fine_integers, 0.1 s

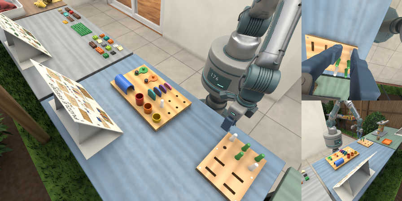R 458 232 137, -4 0 -100, -100 0 4, 27. Base. Camera 948 294 729, -41 -47 -78, -76 65 1
45838,23156,13670,22094,-21995,-468,2684,0,0,0

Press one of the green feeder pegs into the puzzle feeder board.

44374,28139,13328,22149,-22028,-654,2683,-25,-3,1
